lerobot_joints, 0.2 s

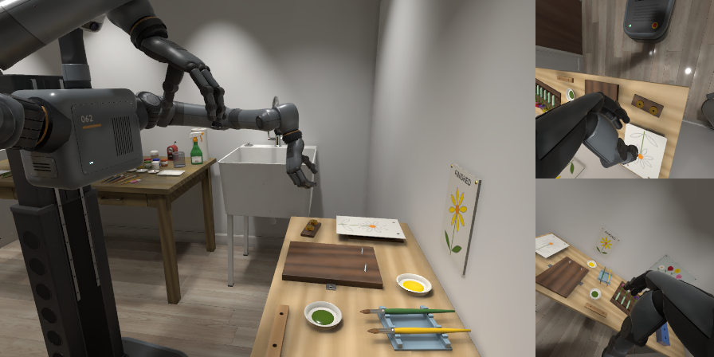R joints 74 77 -30 111 -99 98 -132, 487 -167 440, 0 0 -100, 100 0 0, 96, tips 17 -13 122, 29 106 123, 6 107 125, -18 107 121. L joints 46 70 -43 107 71 -74 -81, 631 315 190, 61 42 -67, 22 73 65, 40, tips 17 -18 123, 26 -75 125, 6 -75 125, -15 -76 121. Torso joints 665. Base. Camera 810 -711 487, -29 92 -28, 95 30 -2
{"right_j1.pos": 74.0, "right_j2.pos": 77.1, "right_j3.pos": -30.4, "right_j4.pos": 111.2, "right_j5.pos": -98.6, "right_j6.pos": 98.5, "right_j7.pos": -132.1, "right_grip.pos": 100, "right_thumb_x.pos": 16.8, "right_thumb_y.pos": -12.7, "right_thumb_z.pos": 121.9, "right_index_x.pos": 29.1, "right_index_y.pos": 106.0, "right_index_z.pos": 123.5, "right_middle_x.pos": 5.6, "right_middle_y.pos": 107.0, "right_middle_z.pos": 124.6, "right_ring_x.pos": -18.0, "right_ring_y.pos": 106.8, "right_ring_z.pos": 121.1, "left_j1.pos": 46.1, "left_j2.pos": 70.2, "left_j3.pos": -43.2, "left_j4.pos": 106.8, "left_j5.pos": 71.3, "left_j6.pos": -74.1, "left_j7.pos": -80.5, "left_grip.pos": 42, "left_thumb_x.pos": 16.8, "left_thumb_y.pos": -18.4, "left_thumb_z.pos": 123.4, "left_index_x.pos": 26.1, "left_index_y.pos": -75.0, "left_index_z.pos": 124.6, "left_middle_x.pos": 5.6, "left_middle_y.pos": -74.7, "left_middle_z.pos": 124.6, "left_ring_x.pos": -15.1, "left_ring_y.pos": -75.6, "left_ring_z.pos": 121.1, "t1.pos": 664.5, "forward.pos": 0.0, "left.pos": 0.0, "turn_left.pos": 0.0}

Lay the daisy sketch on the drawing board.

{"right_j1.pos": 74.0, "right_j2.pos": 77.1, "right_j3.pos": -30.4, "right_j4.pos": 111.1, "right_j5.pos": -98.6, "right_j6.pos": 98.5, "right_j7.pos": -132.1, "right_grip.pos": 100, "right_thumb_x.pos": 16.8, "right_thumb_y.pos": -12.7, "right_thumb_z.pos": 121.9, "right_index_x.pos": 29.1, "right_index_y.pos": 105.9, "right_index_z.pos": 123.5, "right_middle_x.pos": 5.6, "right_middle_y.pos": 107.0, "right_middle_z.pos": 124.6, "right_ring_x.pos": -18.0, "right_ring_y.pos": 106.8, "right_ring_z.pos": 121.1, "left_j1.pos": 47.1, "left_j2.pos": 68.6, "left_j3.pos": -45.9, "left_j4.pos": 104.5, "left_j5.pos": 69.6, "left_j6.pos": -73.8, "left_j7.pos": -89.6, "left_grip.pos": 42, "left_thumb_x.pos": 16.2, "left_thumb_y.pos": -18.4, "left_thumb_z.pos": 123.5, "left_index_x.pos": 26.1, "left_index_y.pos": -74.5, "left_index_z.pos": 124.8, "left_middle_x.pos": 5.6, "left_middle_y.pos": -74.6, "left_middle_z.pos": 124.6, "left_ring_x.pos": -15.5, "left_ring_y.pos": -75.6, "left_ring_z.pos": 121.1, "t1.pos": 664.5, "forward.pos": 0.0, "left.pos": 0.0, "turn_left.pos": 0.0}
